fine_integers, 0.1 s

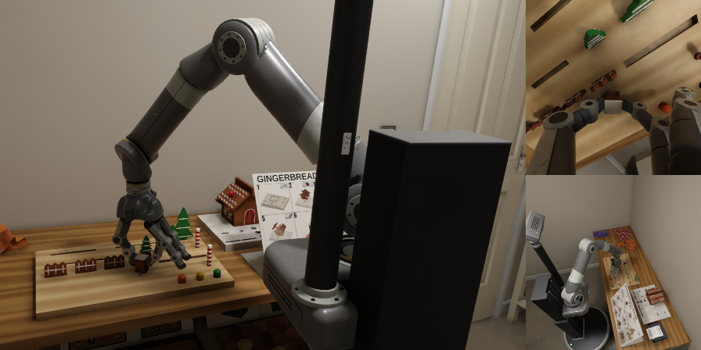R 461 381 62, -3 -5 -100, -50 -87 5, 23, tips 0 -25 176, 30 109 170, 0 21 178, -30 115 164. Base. Camera -630 497 594, 90 -36 -26, -35 -93 7
46066,38083,6163,29854,-7975,-214,2286,0,-2524,17576,3034,10855,16981,0,2092,17801,-3034,11533,16421,0,0,0

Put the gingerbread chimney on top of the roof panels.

46070,38085,6173,29853,-7975,-214,798,0,-1924,17376,3034,10955,16981,0,1175,17517,-3034,10733,16921,3,1,3
